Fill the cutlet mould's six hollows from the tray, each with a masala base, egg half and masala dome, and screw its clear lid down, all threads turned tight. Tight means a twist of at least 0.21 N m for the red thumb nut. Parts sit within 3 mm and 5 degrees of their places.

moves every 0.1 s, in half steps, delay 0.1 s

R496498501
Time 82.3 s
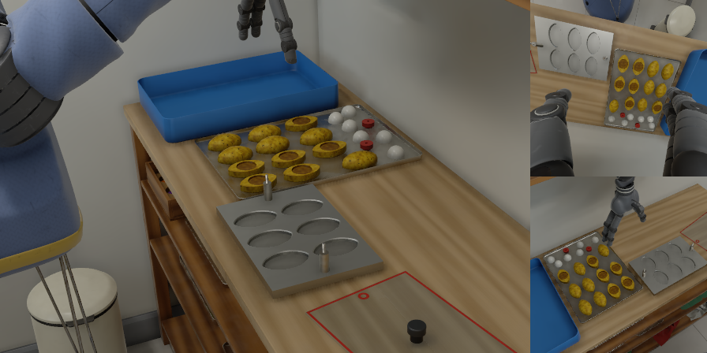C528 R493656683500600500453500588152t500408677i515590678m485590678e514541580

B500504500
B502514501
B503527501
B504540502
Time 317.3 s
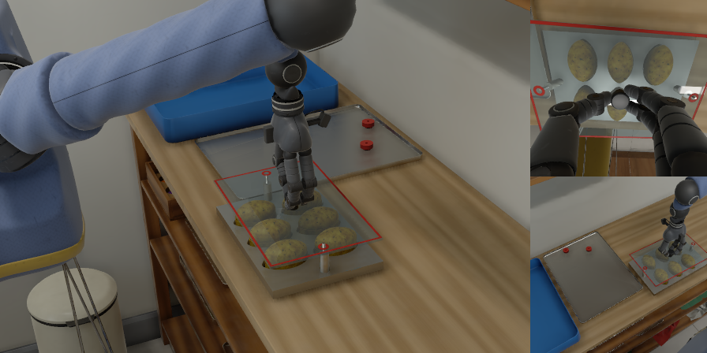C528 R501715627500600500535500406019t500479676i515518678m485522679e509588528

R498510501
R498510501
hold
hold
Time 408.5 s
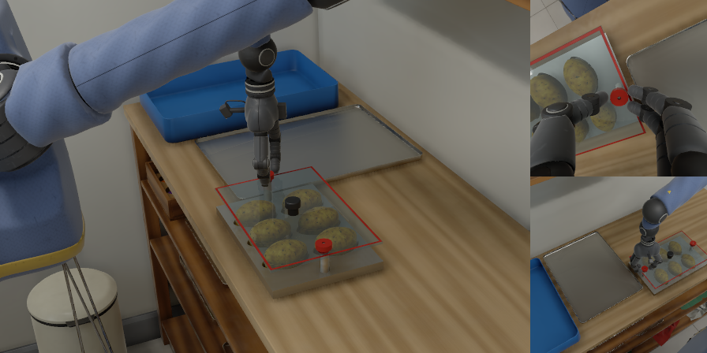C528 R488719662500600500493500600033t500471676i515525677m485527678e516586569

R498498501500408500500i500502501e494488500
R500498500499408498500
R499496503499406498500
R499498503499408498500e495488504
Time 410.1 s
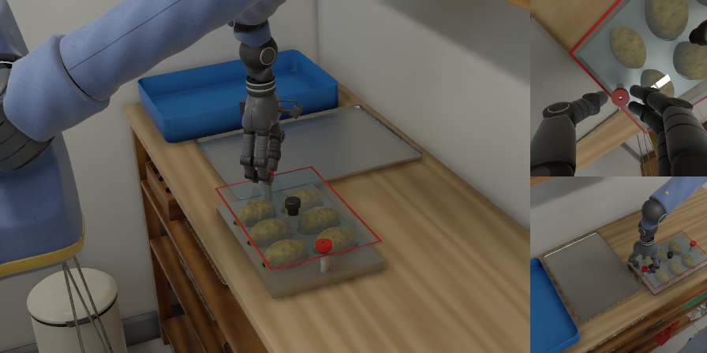C528 R488719663500600500478500402034t500471677i515527678m485528678e509572575

R496496501500402500500e491484504
R496498501500404500500
R496498501499404498500e492486507
R496498500499402498500
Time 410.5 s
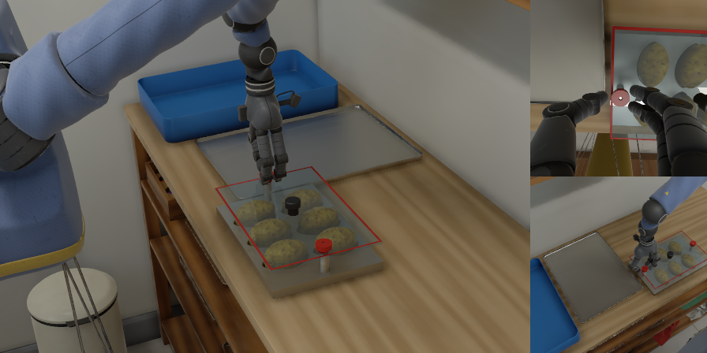C528 R488719663500600500549500413034t500471677i515527678m485528678e507569577

R496496500500404500500e489484504
R496498500500404500500
R497498499500406500500
R497498499499408498500e491486506
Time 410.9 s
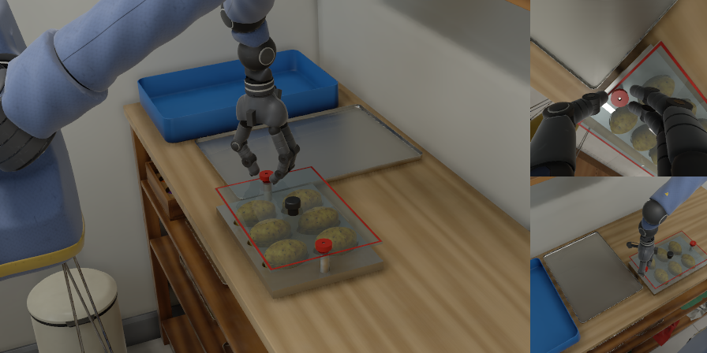C528 R487719663500600500595500469034t500471677i515527678m485528678e504565578

R497498499499412498500
R496496501500432500500
R498498501500456500500
R498498501500478500500
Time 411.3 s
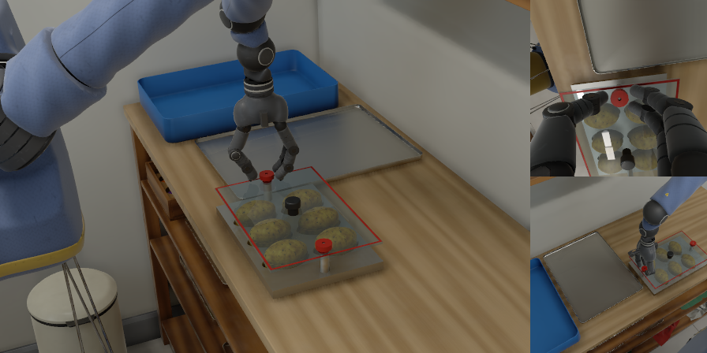C528 R487719662500600500597500525034t500471677i515527678m485528678e503563579

Re497498503
hold
hold
Rt500505500i500495500m500495500
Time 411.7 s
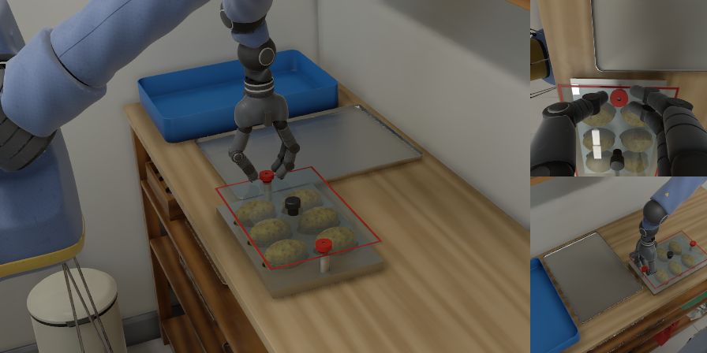C528 R487719662500600500595500531034t500471677i515527678m485528678e502562580

hold
Rt500506500
R498498501t500501500i500495500m500495500
Ri500495500m500495500
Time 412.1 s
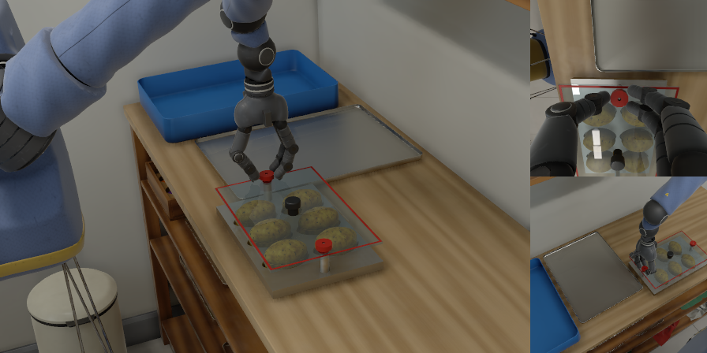C528 R487719662500600500595500531026t500475677i515523678m485523678e502562580

Rt500502499i500501500m500499500
Rt500507498i500499499m500498499
Rt500511496i500497498m500496498
R498498501500504500500t500512496i500494498m500494498
R499498503500518500500
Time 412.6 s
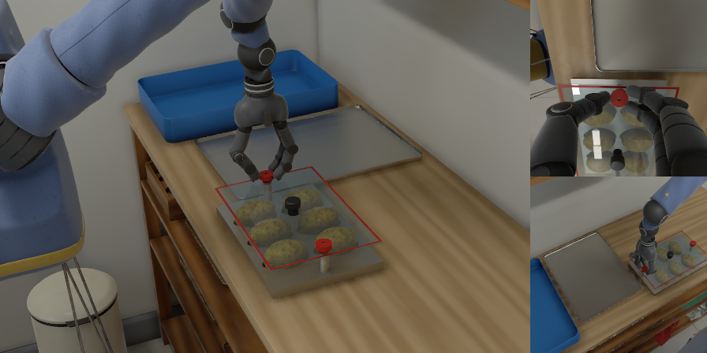C528 R487719662500600500595500530023t500476677i515521677m485522678e502562580

R499498503500536500500m500493498
R499498503500564500500
R499498503500586500500e511516496
R499498503500592500500
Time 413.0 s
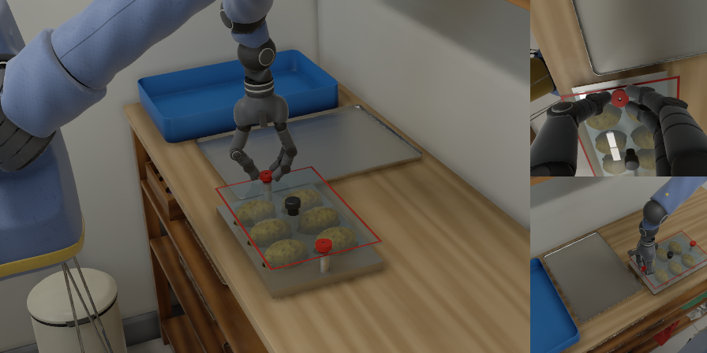C528 R487719662500600500600500494022t500477676i515520677m485522678e504564579

R499496503500592500500
R499496503500594500500e512520491
R499498503500594500500
R499498503500596500500e512520491
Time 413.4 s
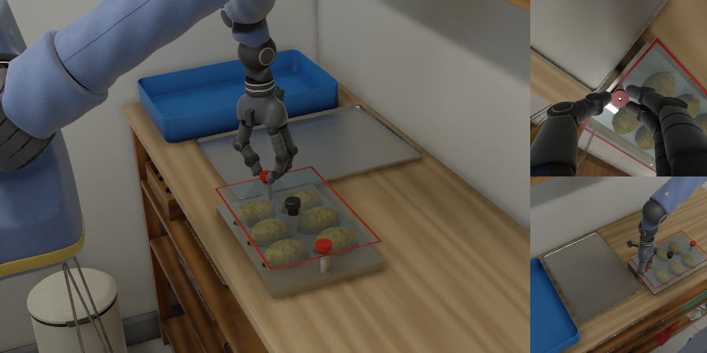C528 R488719663500600500572500431022t500477676i515520677m485522678e507568577

R499498503500596500500
R497498503500596500500e515520488
R498498501500596500500
R496498501502598499500e512520487
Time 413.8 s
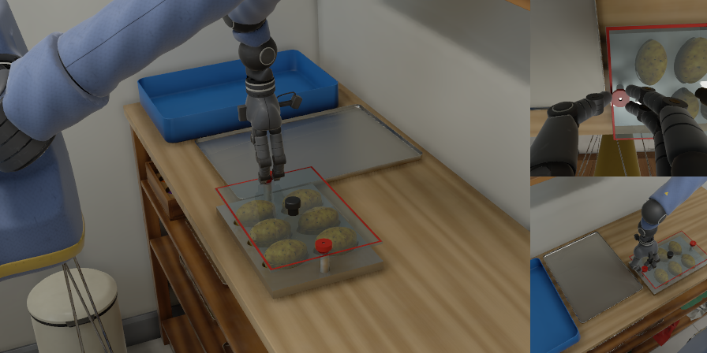C528 R488719663500600500508500400022t500478676i515521677m485522678e509572575

R496498501502596499500
R496498501501594502500e511518489
R497498503501594502500
R497498503500594500500
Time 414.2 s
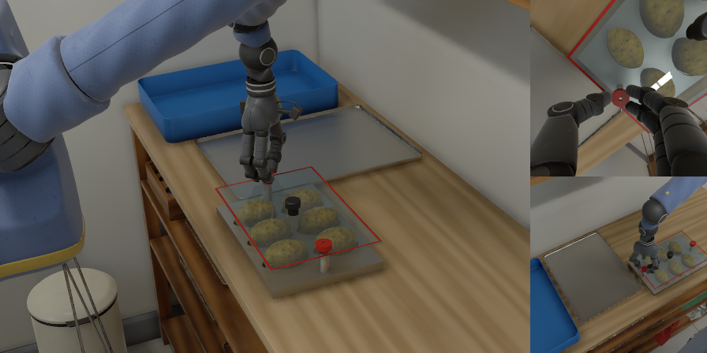C528 R489719662500600500439500421021t500478676i515521677m485522678e511575573

R496498501500592500500e509520490
R494498502500592500500
R495498504500592500500e511518489
R495498504502594499500
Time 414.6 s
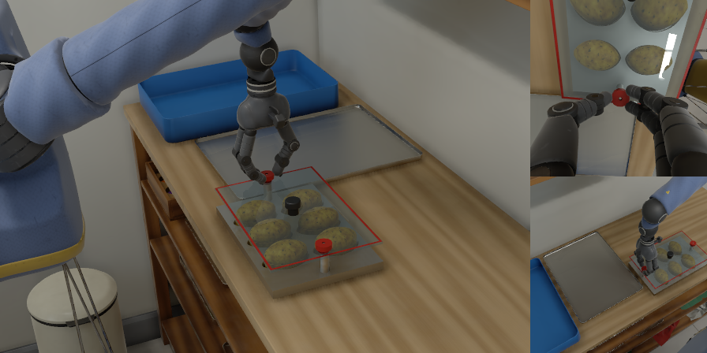C528 R489719662500600499402500479021t500478676i515521677m485522678e513579572

R495498504502594499500e511518489
R497498503501594502500
R495498504501594502500e509518490
R495498504502594499500
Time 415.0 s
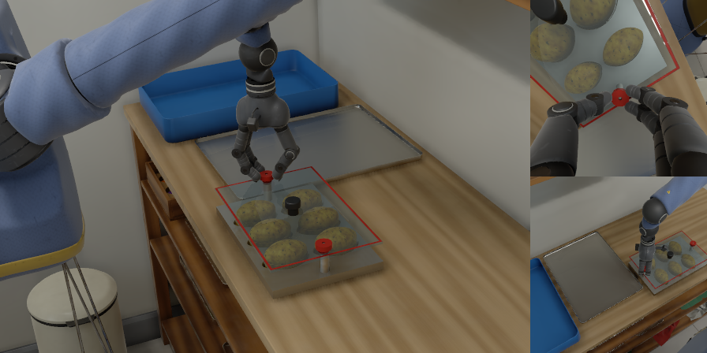C528 R488719662500600500412500548021t500478676i515521677m485521678e514582570

R496498506502592499500e508518493
R498498505500592500500
R498498505500594500500e509518490
R498498505503594501500
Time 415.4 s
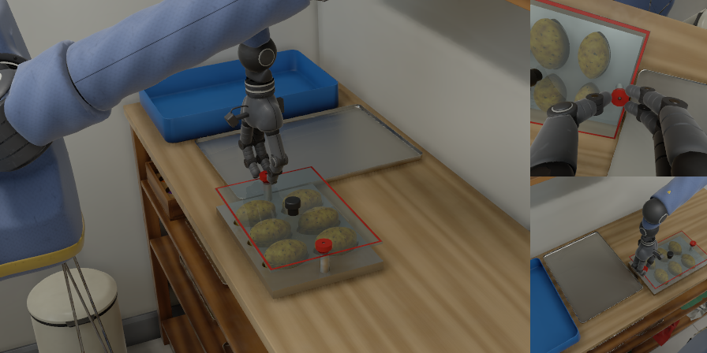C528 R488719661500600499464501593021t500477676i515520677m485521678e516586569

R498498505502594499500e507516491
R498498505500594500500
R498498505500594500500e508518493
R498498505502580499500
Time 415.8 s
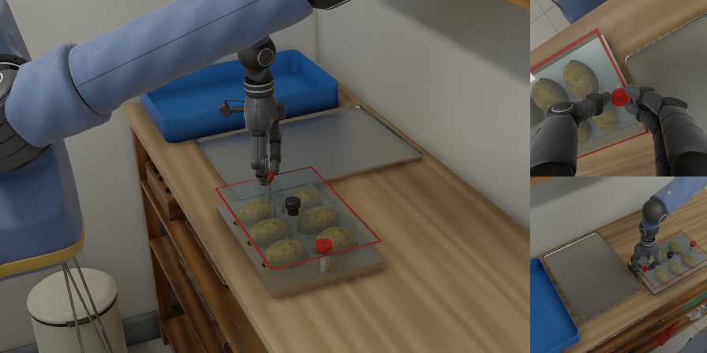C528 R487719662500600499535501594021t500477676i515520677m485521678e517589568

R498498505502558499500
R498498505502534499500e502506495
R499498503500514500500
hold
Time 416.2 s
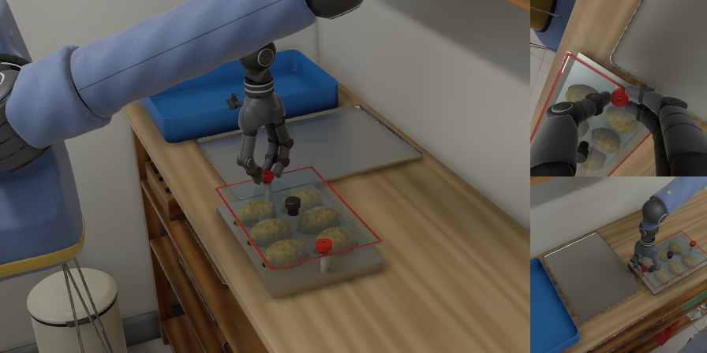C528 R487719662500600500567500574021t500477676i515520677m485521678e518590568

hold
Rt500505499i500498499m500497499
R499498503502494499500t500501500i500500501m500500501
R499498503502480499500t500498500i500502500m500502500
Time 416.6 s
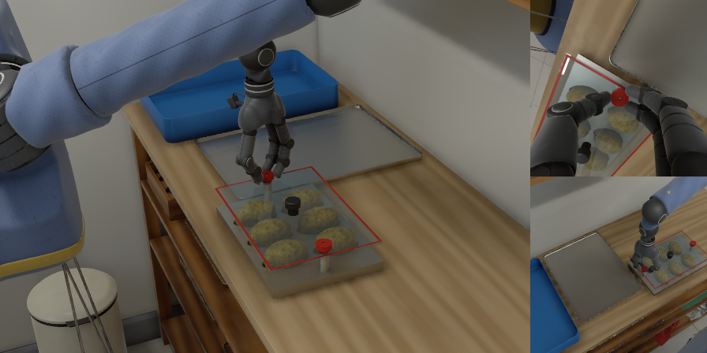C528 R487719662500600500566500575022t500476677i515520677m485521678e518590568

R499498503500464500500t500497500i500503500m500503500
R499498503499438498500t500496499i500504499m500504499e497492503
R499498503499416498500i500504500m500504500
R498498501499408498500t500497500e496488500
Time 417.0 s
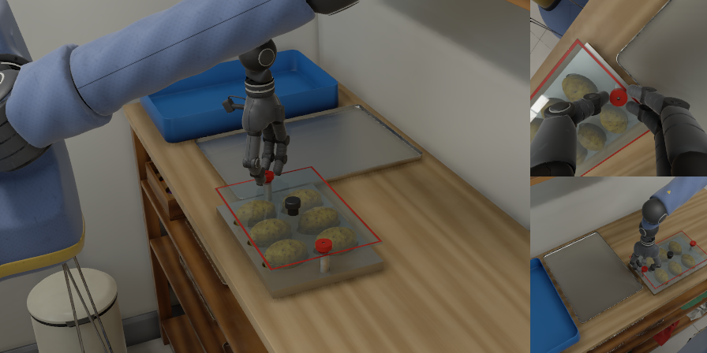C528 R488719662500600500528500596030t500472676i515524677m485525678e517588568

R499498498500408500500
R498496501500408500500i500502500m500502500e495488498
R499498503499406498500t500501500
R499498503499406498500t500501500i500502500e493486505
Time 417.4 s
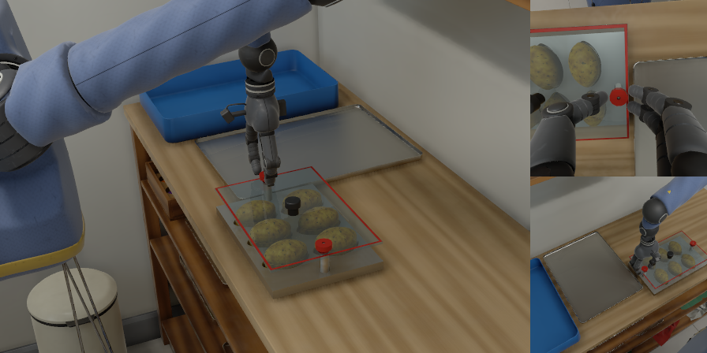C528 R488719662500600500459500591033t500471676i515526677m485527678e516585569

R498498501498408501500
R499496503500408500500t500499500i500501501e494488500
R501498502499406498500t500499500
R499498503499408498500
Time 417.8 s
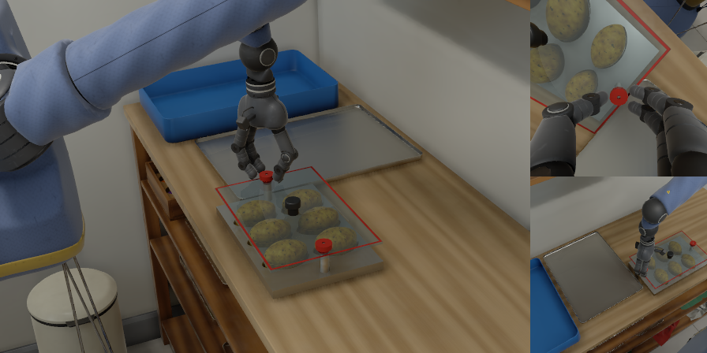C528 R488719662500600500410500543034t500471676i515528678m485527678e514582570

R497498503500408500500e494488502
R499498503500406500500
R499496503499406498500e493486505
R497498503499406498500
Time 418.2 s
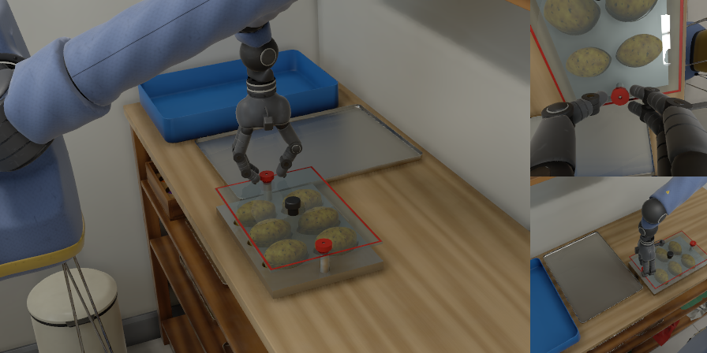C528 R489719663500600500404500473035t500470676i515528678m485528678e512578572

R497498503500408500500e493486505
R496498501500408500500
R496496501499406498500
R496496501499404498500e491486506
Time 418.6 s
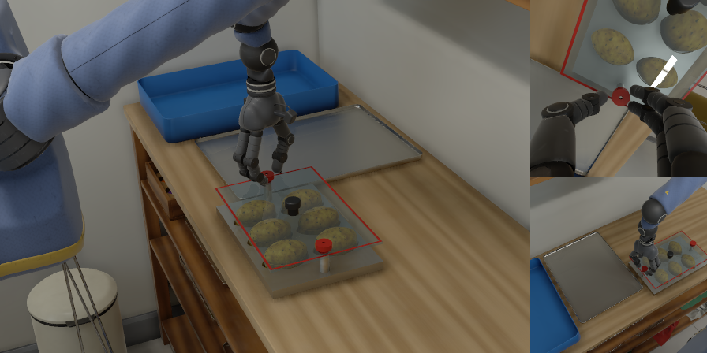C528 R488719663500600500437500423035t500470676i515528678m485528678e511576573

R496498501500404500500
R494498502500402500500e491486506
R496498501499402498500
R496496501499402498500e490484508
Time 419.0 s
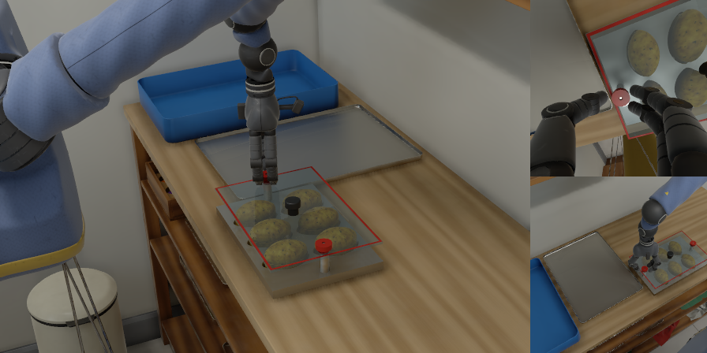C528 R488719663500600500515500401035t500470676i515528678m485528678e508571576

R496498500500402500500
R496498500500402500500e491488504
R496498501500402500500
R496496501499404498500e490486508
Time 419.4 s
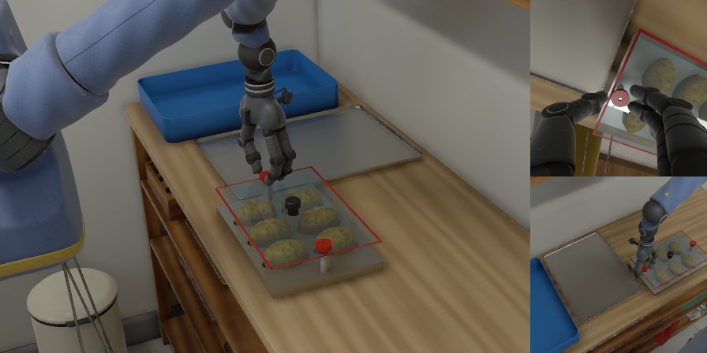C528 R487719663500600500578500437035t500470676i515528678m485528678e506567577

R497498499499406498500
R497498499500408500500e490486506
R497498499500408500500
R497496499499422498500
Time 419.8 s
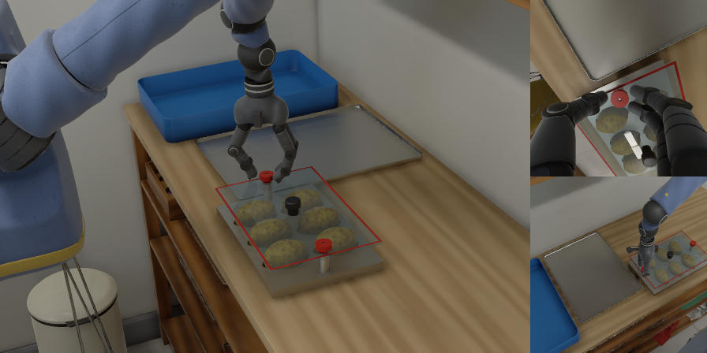C528 R488719663500600500600500503035t500470676i515528678m485528678e503564579

R496498500499444498500
R498498501500468500500
hold
hold
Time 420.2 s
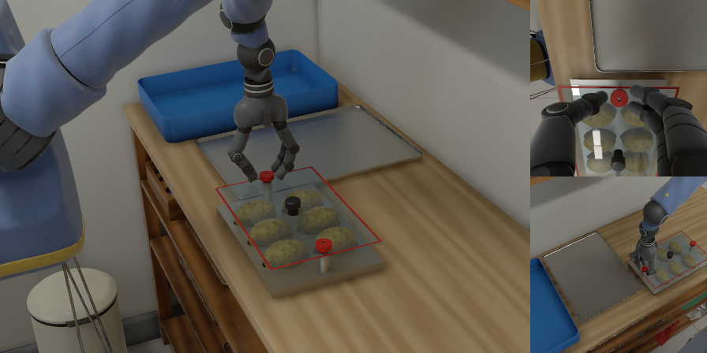C528 R488719662500600501595500531035t500470676i515528678m485528678e503563579

R496498501t500501500i500498500m500499500
Rt500505500i500494500m500495500
hold
Rt500505500i500494500m500495500
Rt500505500i500495500m500495500
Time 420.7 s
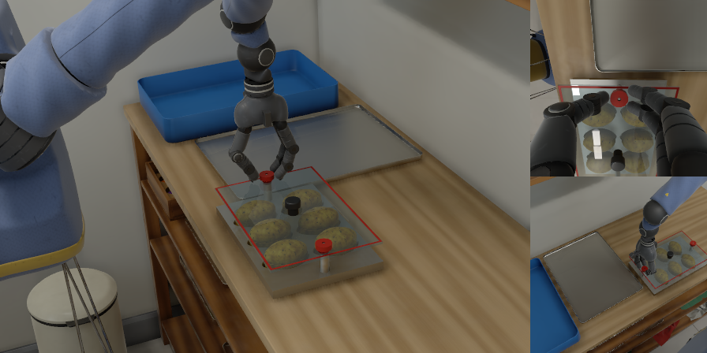C528 R487719662500600500595500530026t500475676i515523678m485524678e503563579

Rt500501500i500499500m500499500
Rt500503499i500498499m500497499
Rt500506498i500496498m500495498
Rt500508497i500494498m500493498
R498498501500510500500t500508497i500495498m500493498
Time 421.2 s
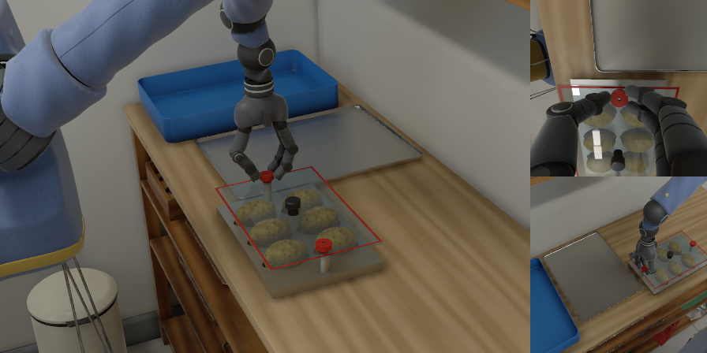C528 R487719662500600500595500530022t500476676i515519677m485523678e503563579

R499498503500524500500i500496499e503504501
R499498503500550500500t500506498i500497499e524534484
R499498503500576500500e535552473
R499498503500590500500t500508498i500496499m500493498
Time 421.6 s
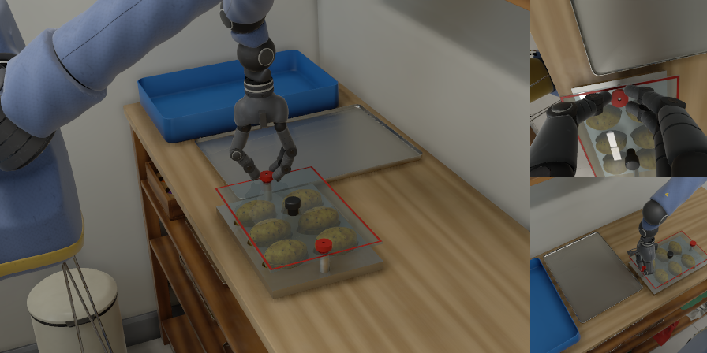C528 R488719663500600500600500494021t500477676i515518677m485523678e507568577

R497498503500594500500t500509497i500495498m500492497
R497498503500594500500e513522490
R499498503500594500500m500491497
R499498503500594500500e512520491
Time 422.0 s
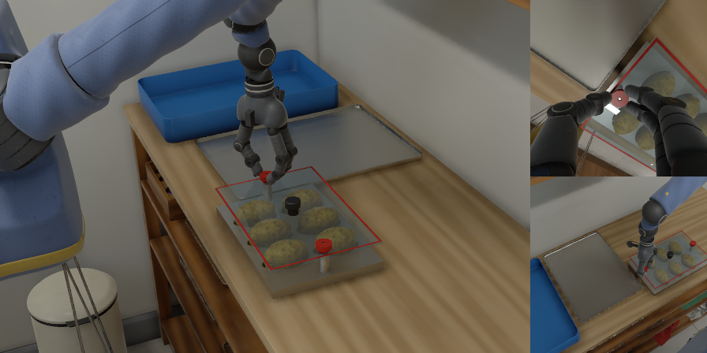C528 R488719663500600500578500437021t500477676i515518677m485523678e509572575

R499498503500594500500
R497498503500594500500e513520489
R497498503503594501500
R497498503502594499500e510518487
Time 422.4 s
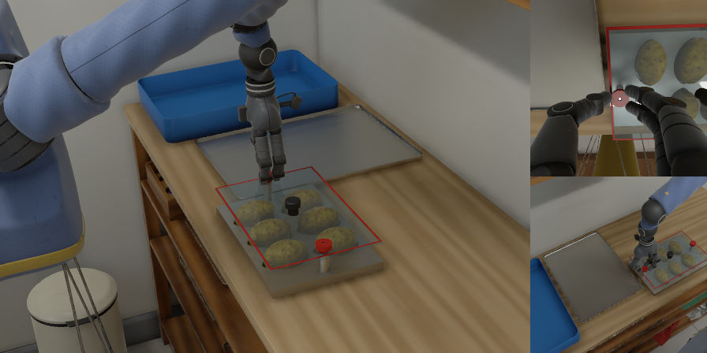C528 R488720663500600500509500400020t500478676i515519677m485523678e512577573

R499498503500596500500
R497496503500594500500e510518492
R497498503501592502500
R497498503503594501500e508518488
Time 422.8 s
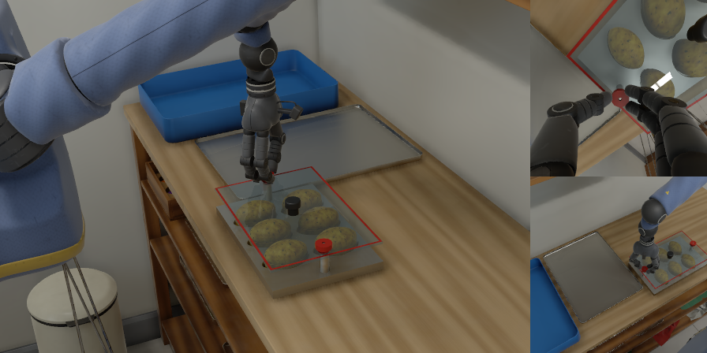C528 R489720662500600500441500419020t500478676i515519677m485523678e513580571

R497496503502596499500
R497498503500594500500
R498498505500594500500e510520492
R498498505500594500500
